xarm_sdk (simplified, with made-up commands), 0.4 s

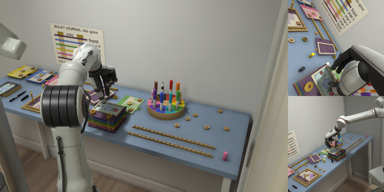R 435 415 129, 15 -13 -98, 66 75 0, 39, tips 21 36 177, 34 96 178, 9 96 178, -14 57 94, -30 55 85. Base. Camera -168 -559 811, 56 65 -52, 75 -66 0
arm.set_servo_cartesian([434.9, 415.4, 129.1, 180.0, 11.1, 138.9])
arm.set_gripper_position(241)
arm.move_thumb(21.0, 36.3, 176.9)
arm.move_index(33.9, 96.3, 178.4)
arm.move_middle(8.9, 96.3, 177.9)
arm.move_ring(-14.0, 56.7, 93.9)
arm.move_little(-30.0, 55.3, 84.8)
base.move(0.0, 0.0, 0.0)

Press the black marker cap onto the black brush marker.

arm.set_servo_cartesian([363.0, 468.3, 101.7, 180.3, 10.6, 131.5])
arm.set_gripper_position(240)
arm.move_thumb(21.2, 36.3, 176.5)
arm.move_middle(8.9, 96.9, 177.8)
arm.move_ring(-14.0, 56.7, 93.7)
arm.move_little(-29.6, 55.3, 84.9)
base.move(0.0, 0.1, 0.0)
